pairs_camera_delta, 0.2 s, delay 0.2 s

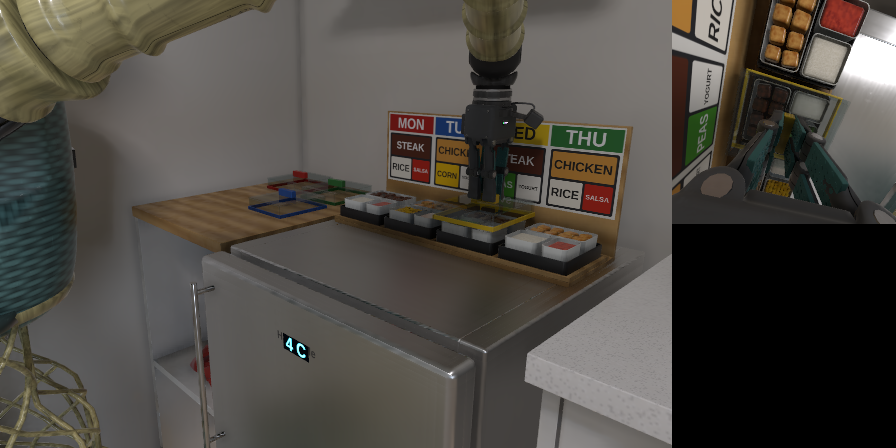R 265 -62 960, 1 96 28, -73 20 -65, 13. Base. Camera 315, -1 -96 -27

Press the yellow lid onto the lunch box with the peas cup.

position x=+0 y=+14 z=+4 grip=-13 | base forward=+0 left=+0 turn_left=+0.0
